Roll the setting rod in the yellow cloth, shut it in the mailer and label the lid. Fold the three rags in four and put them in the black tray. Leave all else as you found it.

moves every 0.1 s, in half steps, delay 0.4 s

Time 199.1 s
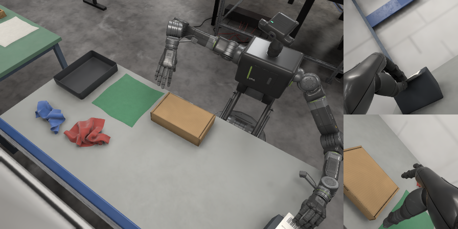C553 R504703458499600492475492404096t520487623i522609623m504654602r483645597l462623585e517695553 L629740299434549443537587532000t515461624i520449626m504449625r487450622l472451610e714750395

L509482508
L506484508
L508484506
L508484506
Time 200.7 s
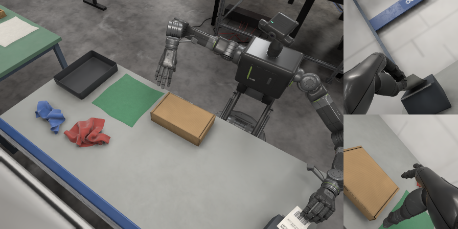C553 R504703458499600492475492404096t520487623i522609623m504654602r483645597l462623585e517695553 L634730303434550443538587533000t515460624i520449626m504448625r487452621l472451610e725741396

hold
hold
Le494510502
Le490522503
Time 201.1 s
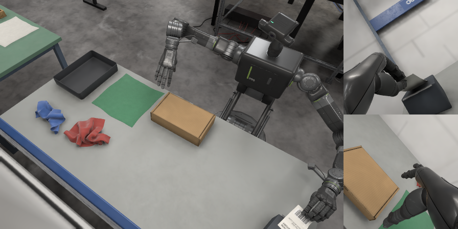C553 R504703458499600492475492404096t520487623i522609623m504654602r483645597l462623585e517695553 L635729304434550443538587533000t515460624i520449626m504448625r487452621l472451610e725740396

Le485528504
Le481532505
Le477536506
Le470542507
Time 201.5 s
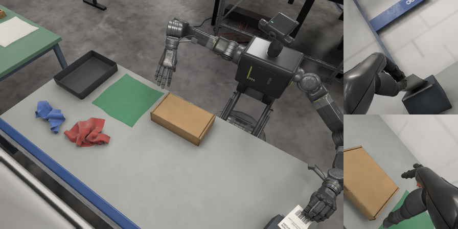C553 R504703458499600492475492404096t520487623i522609623m504654602r483645597l462623585e517695553 L635729304434550443538587533000t515460624i520449626m504448625r487452621l472451610e725740396

L507488505e482526507
L516470510e508498504
L525454521e535472504
L529448528500498500500e549460506
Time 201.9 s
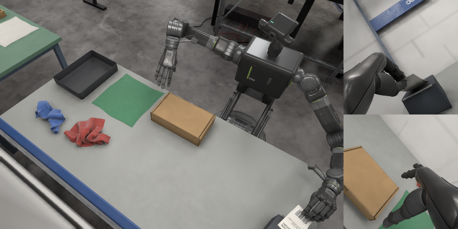C553 R504703458499600492475492404096t520487623i522609623m504654602r483645597l462623585e517695553 L635729304434550443538587533000t515460624i520449626m504448625r487452621l472451610e721747397

L520454536500496500500e553456510
L503472544500494500500e540474513
L481478555500494500500e504518515
L463482565500494500500
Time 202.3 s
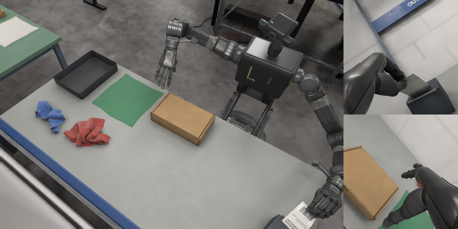C553 R504703458499600492475492404096t520487623i522609623m504654602r483645597l462623585e517695553 L638723307435550443537587533000t515460624i520449626m504448625r487452621l472451610e722748398

L451486570500492500500
L445488572500490500500
L437488577500490500500
L431490579500490500500
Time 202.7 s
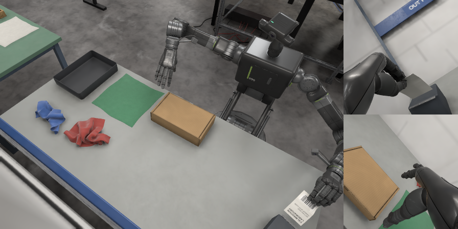C553 R504703458499600492475492404096t520487623i522609623m504654602r483645597l462623585e517695553 L637717316437550441537587534000t515460624i520449626m504448625r487452621l472451610e729744401

L431490576500490500500
L434492571500492500500
L437496568500492500500
L442500564500490500500
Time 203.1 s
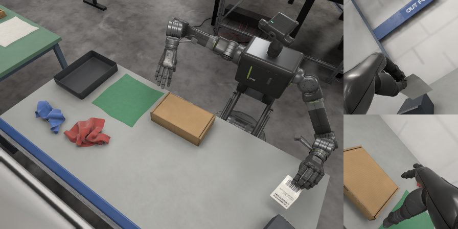C553 R504703458499600492475492404096t520487623i522609623m504654602r483645597l462623585e517695553 L625715331441550437534586537000t515460624i520449626m504448626r487452621l472451610e714761403

L442502562500490500500
L442502559500490500500
L442504559500490500500
L441506557500490500500e436510520
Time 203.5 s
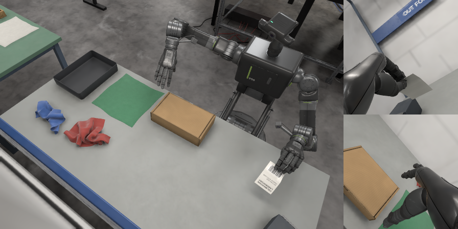C553 R504703458499600492475492404096t520487623i522609623m504654602r483645597l462623585e517695553 L611714346445550433531586539000t515460624i520449626m504448626r487452621l472451610e695771406

L449506551500492500500e463498502
L461504538498494501500e479490491
L477502522500496500500e489492493
L492500509e495494497
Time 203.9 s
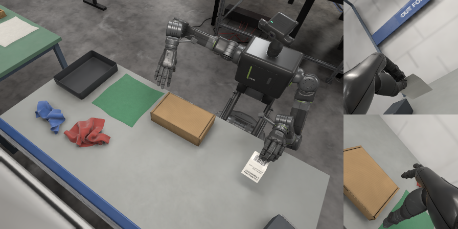C553 R504703458499600492475492404096t520487623i522609623m504654602r483645597l462623585e517695553 L599716358451550429528586542000t515460624i520449626m504448626r487452621l472451610e676776412

Le499498498
hold
hold
hold
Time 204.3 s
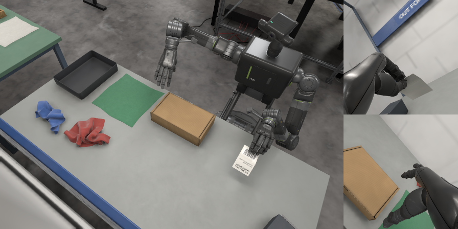C553 R504703458499600492475492404096t520487623i522609623m504654602r483645597l462623585e517695553 L591717364454550427526587542000t515460624i520449626m504448626r487452621l472451610e670775412

hold
L504500499
hold
hold
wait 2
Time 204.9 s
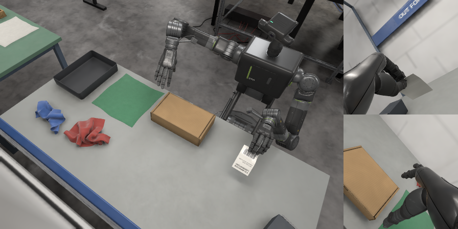C553 R504703458499600492475492404096t520487623i522609623m504654602r483645597l462623585e517695553 L591717364454550427527586543000t515460624i520449626m504448626r487452621l472451610e670775412

B499495500
B497487500
Lt502489496m500505498 B494477500
B492469500
B490461501
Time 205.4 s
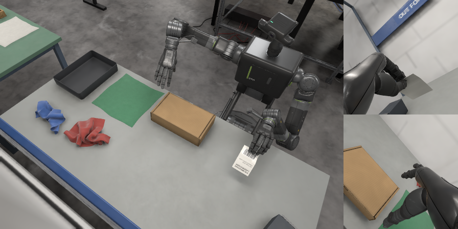C553 R504703458499600492475492404096t520487623i522609623m504654602r483645597l462623585e517695553 L591717364454550427527586543000t515460624i520449626m504448626r487452621l472451610e671775412

B488453501
B487447501
B486442500
B485439500
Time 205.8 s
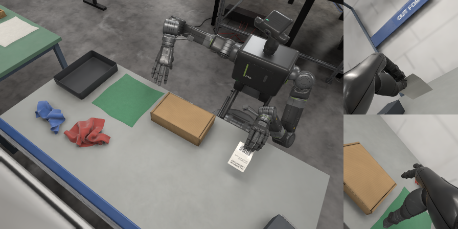C553 R498703464499600492475492404096t520487623i522609623m504654602r483645597l462623585e511695559 L586717370453550427527586543000t515460624i520449626m504448626r487452621l472451610e665775418

B484436501
B484435501
B484434501
B484436500
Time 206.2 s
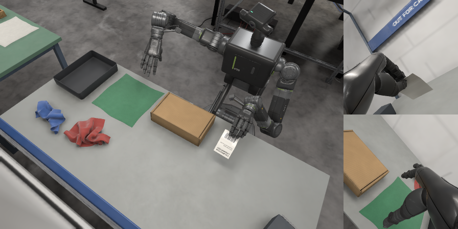C553 R483703480499600492475492404096t520487623i522609623m504654602r483645597l462623585e496695575 L571717386454550427527586543000t515460624i520449626m504449626r487452621l472451610e650775434

B484438501
B486443500
L506498498 B487448500
B488454500
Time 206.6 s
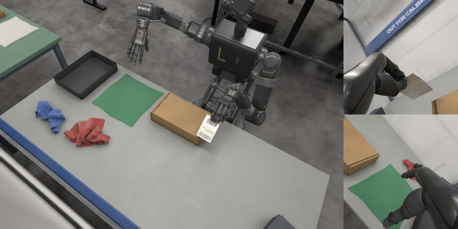C553 R464703501499600492475492404096t520487623i522609623m504654602r483645597l462623585e477695595 L552717407454550427527586543000t515460624i520449626m504449626r487452621l472451610e631775454

B490461501
B493469501
B495478500
B497487500
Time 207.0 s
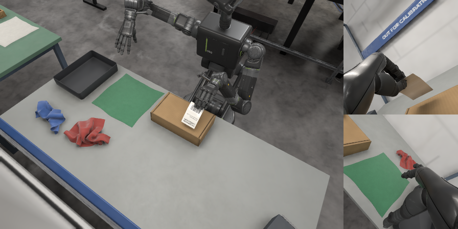C553 R447703519499600492475492404096t520487623i522609623m504654602r483645597l462623585e459695613 L535717425454550427527586543000t515460624i520449626m504449626r487452621l472451610e614775473

hold
hold
hold
hold
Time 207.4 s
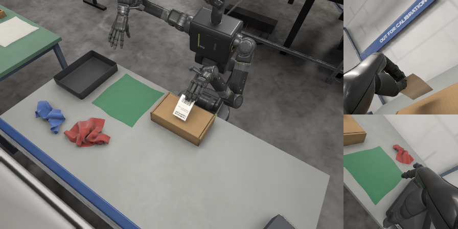C553 R437703529499600492475492403096t520487623i522609623m504654602r483645597l462623585e450695624 L525717436454550427526586543000t515460624i520449626m504449626r487452621l472451610e605775483

hold
R501498502 L498502501
L497506497500498500500
L496512495500496500500e503502503
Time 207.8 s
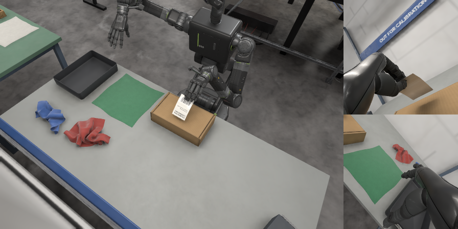C553 R437703529499600492475492403096t520487623i522609623m504654602r483645597l462623585e449695624 L525717436454550427526586543000t515460624i520449626m504449626r487452621l472451610e604775484

L495516497e507502499
L496518498498496501500e508504504
L499518498e503508510
L503514503
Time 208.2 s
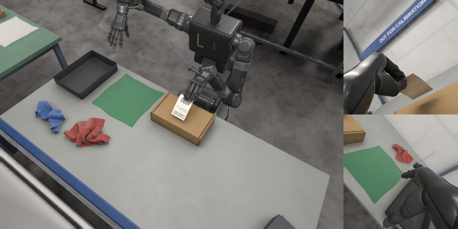C553 R437703530499600492475492403096t520487623i522609623m504654602r483645597l462623585e449695624 L524718436455550427526586543000t515460624i520449626m504449626r487452621l472451610e604775485

L506514508
L509514511
L510516512
L510516512
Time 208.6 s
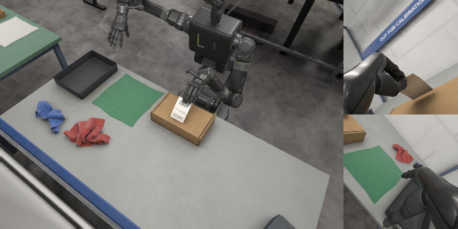C553 R437703529499600492475492403096t520487623i522609623m504654602r483645597l462623585e449695624 L523722435456550425525587543000t515460624i520449626m504449626r487452621l472451610e605776486

L509516511
L511516509
L509518508
L506518508
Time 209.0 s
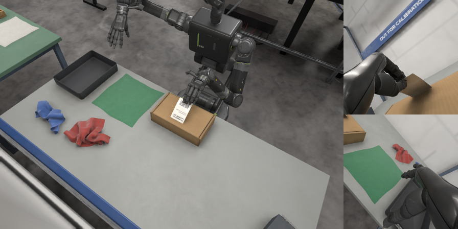C553 R437703529499600492475492403096t520487623i522609623m504654602r483645597l462623585e449695624 L524725437456550425525587543000t515460624i520449626m504449626r487452621l472451610e607778489

L506518508
L506518508
L506518508
L505514503
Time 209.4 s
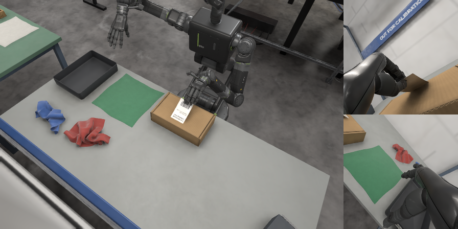C553 R437703529499600492475492403096t520487623i522609623m504654602r483645597l462623585e449695624 L525729439456550425525587543000t515460624i520449626m504449626r487452621l472451610e610781492

L504510502t501490496m500505497
hold
hold
hold
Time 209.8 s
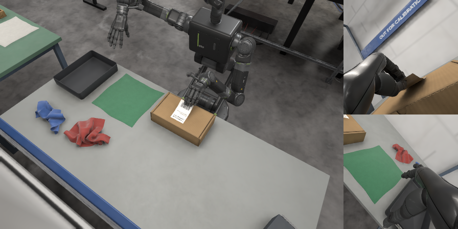C553 R437703529499600492475492403096t520487623i522609623m504654602r483645597l462623585e449695624 L526733441456550425525587543000t515460624i520449626m504449626r487452621l472451610e612783495

Lt501492497i500506497m500503498
L504498502t500497499i500502499m500501499
Lt500501500i500499500m500499500r500499500l500499500
Li500499500m500499500r500498500l500498500
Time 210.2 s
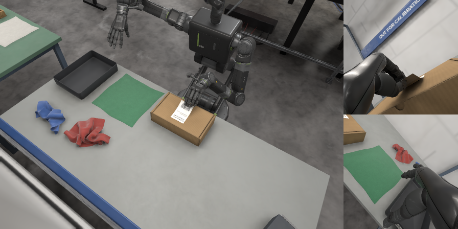C553 R437703529499600492475492403096t520487623i522609623m504654602r483645597l462623585e449695624 L526734441456550425525587543000t514460624i520450625m504449625r487452621l472451610e613783496

L503498500t500502500i500498500m500498500r500497500l500497500
Lt500503500i500497500m500497500r500497500l500497500
Lt500506500i500493500m500492500r500493500l500493500
Lt500512500i500487500m500489500r500488500l499485501
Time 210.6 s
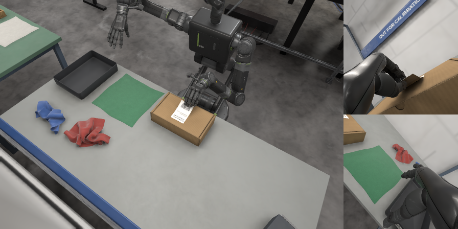C553 R437703529499600492475492403096t520487623i522609623m504654602r483645597l462623585e449695624 L526735441456550425525587543000t514461624i521449625m504448625r488452621l472451610e613783496

Lt500513500i500490500r500489501l499487500
Lt500511500r500491501l501494499
Lt500507500l501496499
hold
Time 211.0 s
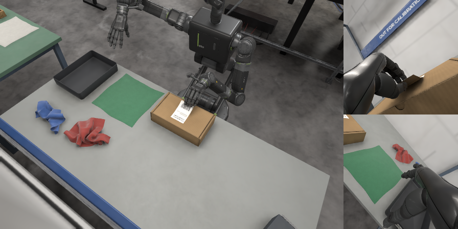C553 R437703529499600492475492403096t520487623i522609623m504654602r483645597l462623585e449695624 L526735441456550425525587543004t515464624i521446625m504445625r488448621l473447610e614783496

hold
hold
Lt500502501
hold
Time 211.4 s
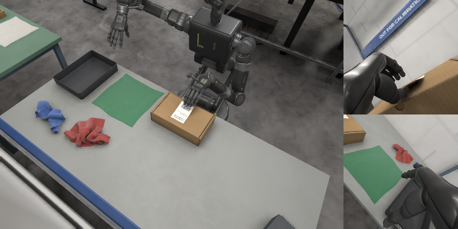C553 R437703529499600492475492403096t520487623i522609623m504654602r483645597l462623585e449695624 L526735441456550425525587543024t515475624i521436625m504436625r487436622l473436609e613783496

hold
L504498505t500501501
L505496506e502498496
L508496509
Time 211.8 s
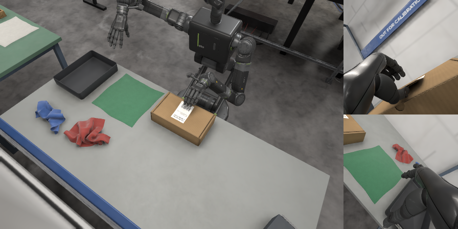C553 R437703529499600492475492403096t520487623i522609623m504654602r483645597l462623585e449695624 L526734441456550425525587543025t515475624i521436625m504436625r487435622l473433609e613783496

L512494514502500499500t501501500
L513494515
L513494515502500499500t500499500
L512496514503500497500t500498500
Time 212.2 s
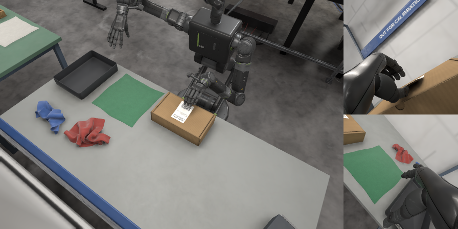C553 R437703529499600492475492403096t520487623i522609623m504654602r483645597l462623585e449695624 L527734441456550425525587543024t515475625i521436625m504436625r487435622l473433609e614783496

L512496514t500496500
L509496511
L506498508502498499500
L504498505
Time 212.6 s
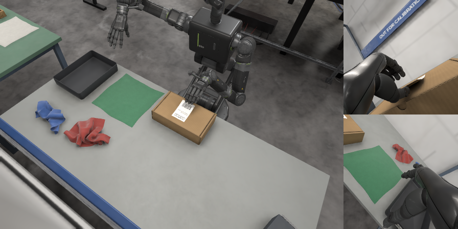C553 R437703530499600492475492403096t520487623i522609623m504654602r483645597l462623585e449695624 L529734445457551426526586544024t515475625i521436625m504436625r487435622l473433609e614784496

Lt499499500
hold
hold
L503490497506500498500t500498499r500503500l499504500
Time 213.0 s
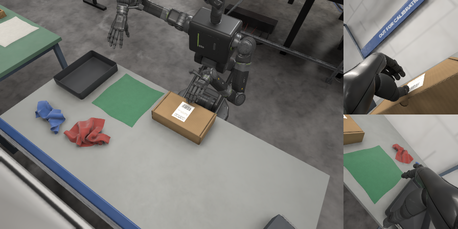C553 R437703529499600492475492403096t520487623i522609623m504654602r483645597l462623585e449695624 L530734447458553426527585546021t516472625i521436625m504436625r487435622l473433609e614784497

L500482494512502495500t501494499i500503500m500501500
L496472493518502490500t500497500i500502500m500502500r500502500l500502500e457472458
L495470491522502486500t500498500m500501500r500501500l500501500e449456439
L492470491526502484500t500494498i500504499m500502499r500501500e451444429
L493474488527502485500t500499500i500501500m501500500e459438430
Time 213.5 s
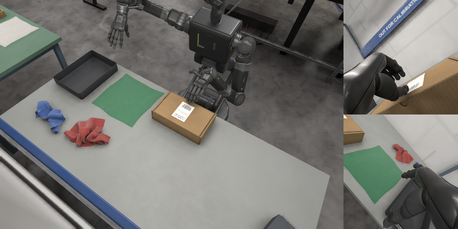C553 R437703529499600492475492403096t520487623i522609623m504654602r483645597l462623585e449695624 L530733446459554427527584547020t515471625i521436625m504436625r487436622l473434609e613784496

L493482488527500485500t500496499i500503499m500501500e467438439
L493490488526500484500t500493498i500503499m500502500e467448455
L490494485526502484500t500503501i500499501m500501501e469450460
L486496483527502485500i500498501e473450462
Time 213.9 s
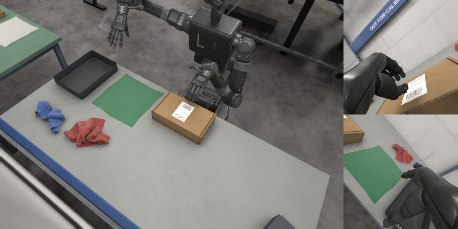C553 R437703529499600492475492403096t520487623i522609623m504654602r483645597l462623585e449695624 L529729445463568437535573558013t515466624i521438625m504437625r487438622l472437609e604776485

L486498480527502485500e474454469
L485500482527502485500e477454472
L486502483525502487500e484452472
L487504482525500487500e490450469
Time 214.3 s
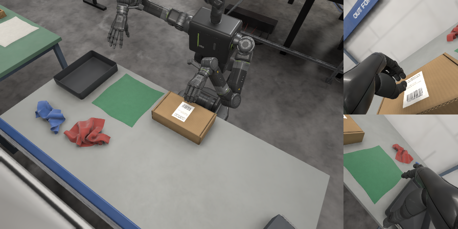C553 R437703529499600492475492403096t520487623i522609623m504654602r483645597l462623585e449695625 L527727443471582451543557570005t515461622i521441624m504439625r488439622l472437609e597764475

L487506482527500485500e490450472
L487506482527502485500e485458482
L490512482525502487500e488466486
L491520484527502488500e497472487
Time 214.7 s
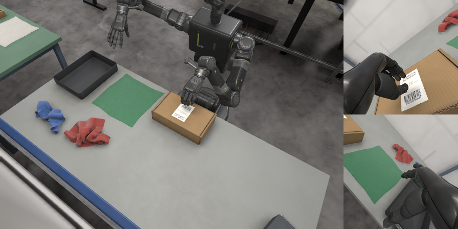C553 R437703529499600492475492403096t520487623i522609623m504654602r483645597l462623585e449695625 L523728439480593468549538579014t515467624i521439625m504439626r488439622l472437609e593754468

L496530485524502491500e501486492
L498534491518502493500
L500532497510500497500
L500522500
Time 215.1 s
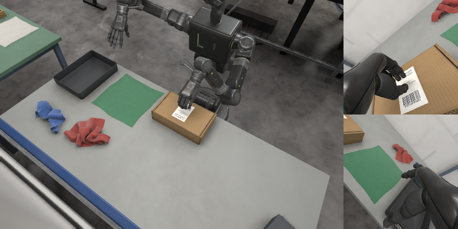C553 R437703529499600492475492403096t520487623i522609623m504654602r483645597l462623585e449695624 L521730436490599487552516584014t515467624i521439625m504439626r488439622l472437609e591745464

L503512500500500500500
hold
R503498500
L503504500
